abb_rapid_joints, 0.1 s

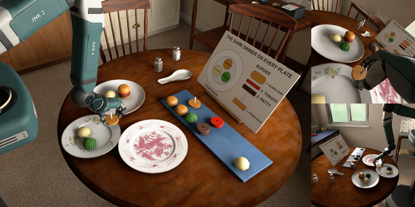R joints -15 65 132 -55 11, 415 120 67, -1 12 -99, 99 11 0, 49, tips 15 14 124, 24 78 125, 6 79 125. Torso joints 778. Base. Camera 115 -616 817, 43 62 -65, 82 -57 0
MoveAbsJ [-15.4,64.9,132.2,-54.9,11.5], vmax, fine, tool0;
g_MoveTo 49.2;
Set_thumb [15.3,14.2,124.5];
Set_index [23.5,78.3,125.5];
Set_middle [6.4,78.6,125.1];
Set_torso [778.1];
Set_base [0.0,0.0,0.0];

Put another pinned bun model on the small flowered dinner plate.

MoveAbsJ [-17.4,67.0,136.4,-61.2,11.4], vmax, fine, tool0;
g_MoveTo 34.3;
Set_thumb [16.2,29.3,122.5];
Set_index [22.7,70.1,124.6];
Set_middle [6.3,70.4,123.4];
Set_base [0.1,0.0,0.0];
